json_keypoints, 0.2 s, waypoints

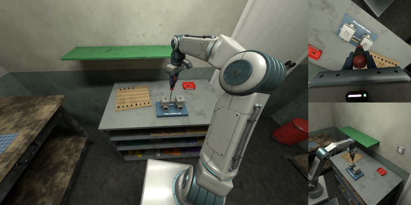R 572 112 289, 1 1 -100, -74 68 0, 31. Camera 3 160 672, 69 9 -72, 13 -99 0
{"arm": {"points": [570.7, 110.5, 409.3, 590.5, 94.9, 289.2, 553.0, 129.3, 289.3]}}

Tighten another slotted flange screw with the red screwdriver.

{"arm": {"points": [569.8, 112.4, 408.2, 578.2, 93.1, 288.2, 564.7, 133.6, 288.3]}}
